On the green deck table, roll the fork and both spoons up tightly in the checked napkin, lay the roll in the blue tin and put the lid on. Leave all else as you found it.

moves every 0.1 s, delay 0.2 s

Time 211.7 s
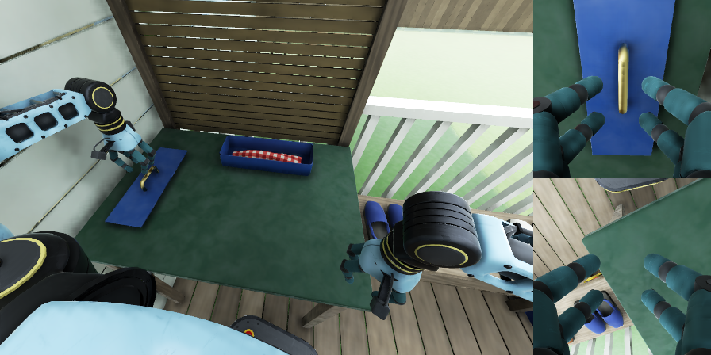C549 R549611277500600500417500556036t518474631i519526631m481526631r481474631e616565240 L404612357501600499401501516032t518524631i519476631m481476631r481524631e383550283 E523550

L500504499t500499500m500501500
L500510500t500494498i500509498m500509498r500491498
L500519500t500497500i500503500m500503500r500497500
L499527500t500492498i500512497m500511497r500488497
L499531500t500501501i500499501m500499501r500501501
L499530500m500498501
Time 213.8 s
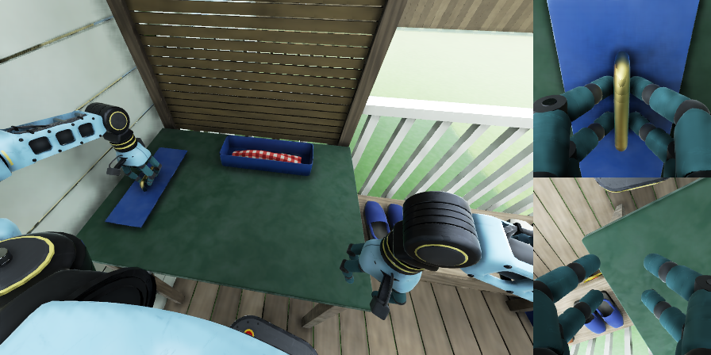C549 R549611277500600500417500556036t518474631i519526631m481526631r481474631e616565240 L403627357501600499401501516006t518511631i519489631m481489631r481511631e384552286 E523550

Lt500492497i500512494m500512494r500487494
Lt500493497i500511495m500511495r500489495
Lt500495498i500508496m500508496r500492496
Lt500497499i500504498m500505498r500495498
Lt500499500i500502499m500503499r500497499
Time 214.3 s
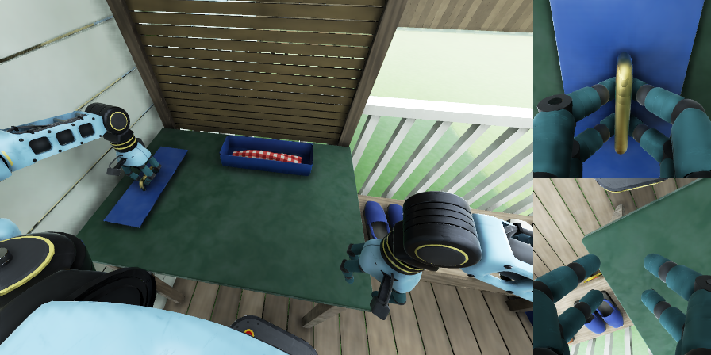C550 R549611276500600500417500556036t518474631i519526631m481526631r481474631e616565240 L403627357501600499401501516000t518506629i519495629m481494629r481505629e385552286 E523550

Lt500500501i500501500m500501500r500499500
L501494499i500500501m500501500r500500499
L502489499500501501500i500500501m500501500r500501500
L507481500500504501500t500500499m500500501
L514475503501507500500i500499500
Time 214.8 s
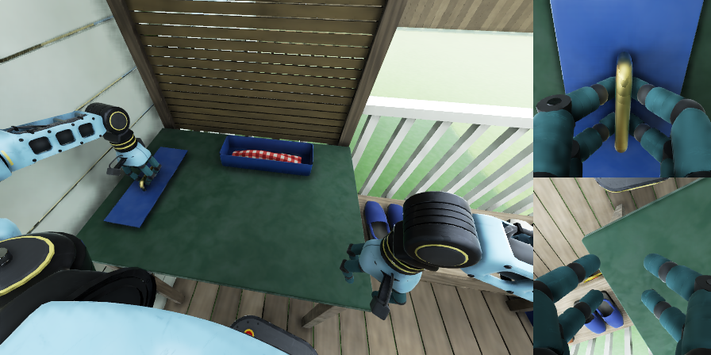C550 R549611276500600500417500556036t518474631i519526631m481526631r481474631e616565240 L403627357501600499401501516000t518507631i519493630m481493630r481507630e384552286 E523550

L526470506500512500500t500501500m500499500
L536468509500517500500r500500501
L544468511500520500500
L548468512500522500500
L550471513500523500500
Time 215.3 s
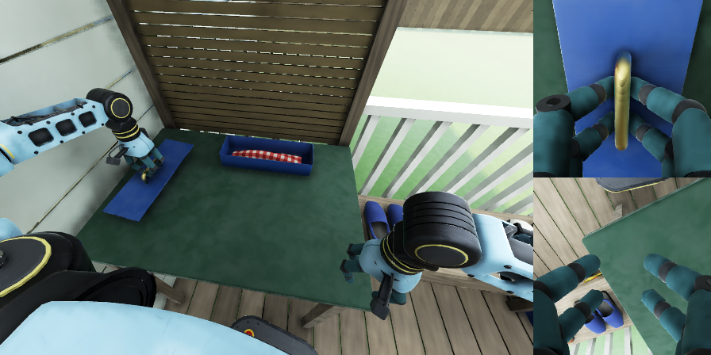C549 R549611277500600501417500556036t518474631i519526631m481526631r481474631e616565240 L410618359500600500404500527001t518509630i519492630m481492631r481508630e385552288 E523550

L552476513500524500500e520503531
L554483514500526500500e523502533
L557490515500527500500e527501534
L558494515500527500500
L559496515501527499500
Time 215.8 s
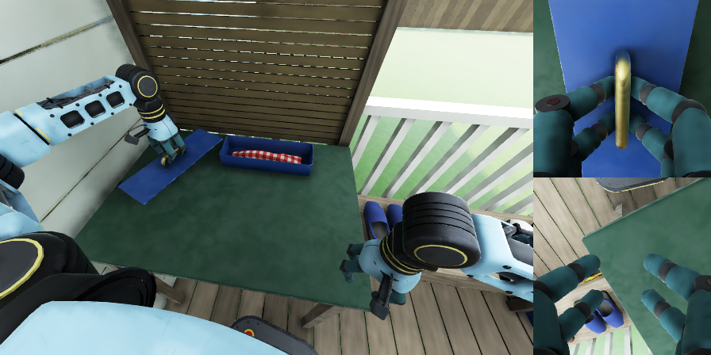C550 R549611276500600501417500556036t518474631i519526631m481526631r481474631e616565240 L430608365500600499417500556001t518509631i519491630m481491631r481509631e392554298 E523550

L559498515501528499500
L559499515501528499500
L560499515501528500500r500500499
L560498515501528500500
L560498515501528500500
